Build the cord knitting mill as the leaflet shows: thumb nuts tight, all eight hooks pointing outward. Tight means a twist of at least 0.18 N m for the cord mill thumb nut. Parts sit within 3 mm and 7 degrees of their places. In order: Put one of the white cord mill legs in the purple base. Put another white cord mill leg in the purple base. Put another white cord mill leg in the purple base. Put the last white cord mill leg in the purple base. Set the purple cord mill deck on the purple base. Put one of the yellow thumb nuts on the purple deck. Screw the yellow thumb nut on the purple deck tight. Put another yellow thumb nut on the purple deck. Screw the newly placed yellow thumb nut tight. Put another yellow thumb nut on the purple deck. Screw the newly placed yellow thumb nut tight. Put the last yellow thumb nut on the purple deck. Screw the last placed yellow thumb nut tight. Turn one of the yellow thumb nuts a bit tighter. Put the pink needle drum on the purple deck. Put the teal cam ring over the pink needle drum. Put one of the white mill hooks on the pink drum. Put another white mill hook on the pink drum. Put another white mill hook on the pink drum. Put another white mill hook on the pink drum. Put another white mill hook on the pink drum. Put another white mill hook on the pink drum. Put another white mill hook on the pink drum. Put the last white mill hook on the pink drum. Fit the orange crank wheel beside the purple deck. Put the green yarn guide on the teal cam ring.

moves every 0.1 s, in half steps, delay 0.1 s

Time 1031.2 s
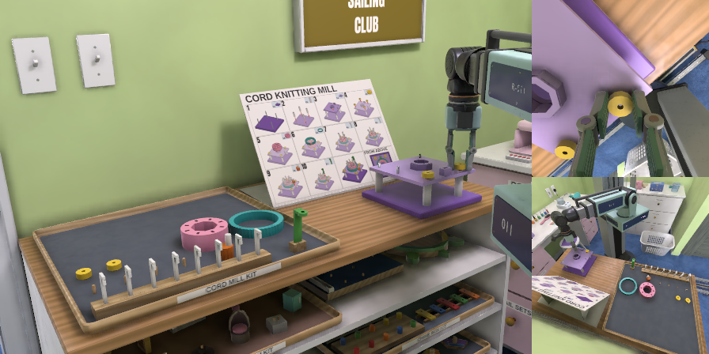C516 R606577536500600500595500467025e606521511

R500500498500648500500
R500500498500646500500
R500500498500646502500
R500500500500646502500
R500500500500646502500
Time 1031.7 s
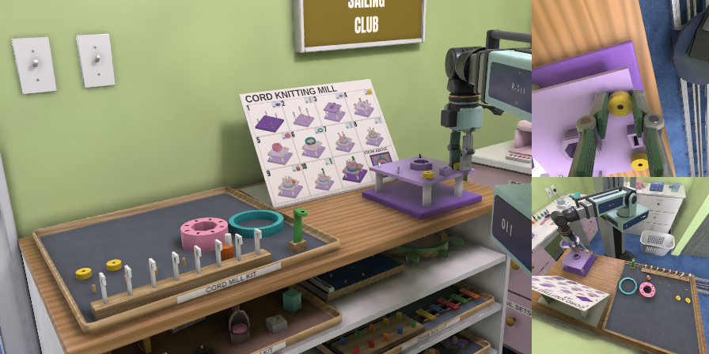C516 R606577536500600500509500400025e606521511

R498500500500646500500
R498500500500646500500
R498500500500646500500
R500500500500646500500
R500500500500640500500
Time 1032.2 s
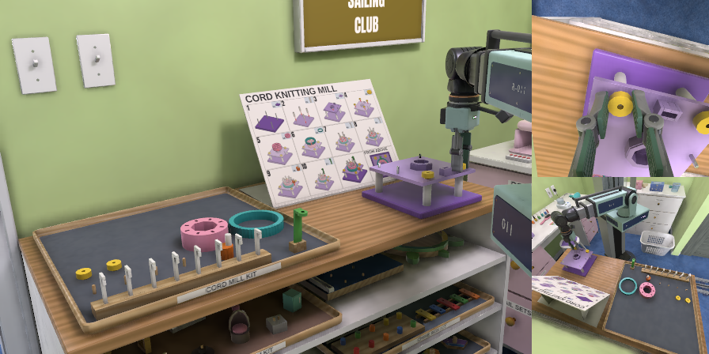C516 R606577536500600500419500442025e606521511

R500500500500602500500
hold
hold
hold
hold
